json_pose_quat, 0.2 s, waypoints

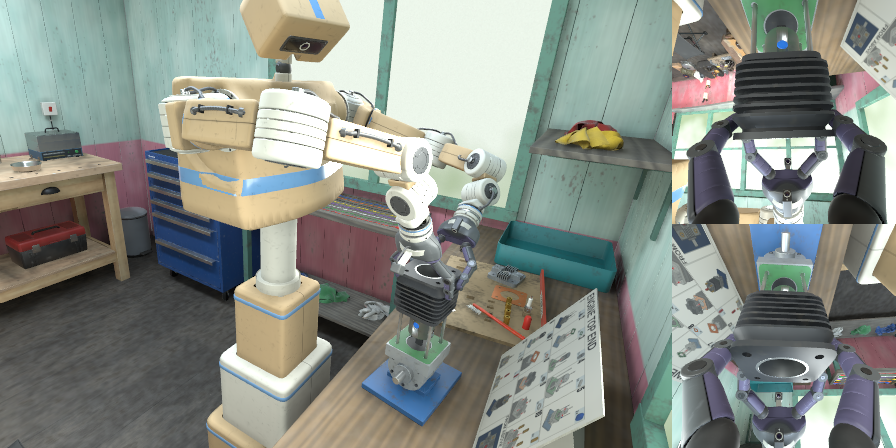R 428 -50 1124, 6 43 -90, -99 16 1, 98, tips 0 -58 146, 0 56 147. L 439 8 1123, -13 -76 -63, 99 -16 0, 97, tips 0 57 147, 0 -57 147. Base. Camera 620 -760 1519, -46 81 -36, 85 52 6
{"right": {"position": [0.428, -0.050, 1.124], "rotation": [0.167, -0.633, 0.741, 0.147], "gripper": 0.098, "thumb": [0.000, -0.058, 0.146], "index": [0.000, 0.056, 0.147]}, "left": {"position": [0.439, 0.008, 1.123], "rotation": [0.277, 0.689, 0.585, -0.326], "gripper": 0.097, "thumb": [0.000, 0.057, 0.147], "index": [0.000, -0.057, 0.147]}, "base": [0.000, 0.000, 0.000]}

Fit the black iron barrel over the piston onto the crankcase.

{"right": {"position": [0.428, -0.051, 1.122], "rotation": [0.168, -0.635, 0.740, 0.147], "gripper": 0.083, "thumb": [0.000, -0.032, 0.146], "index": [0.000, 0.015, 0.143]}, "left": {"position": [0.440, 0.009, 1.119], "rotation": [0.277, 0.687, 0.588, -0.325], "gripper": 0.082, "thumb": [0.000, 0.034, 0.146], "index": [0.000, -0.016, 0.143]}}
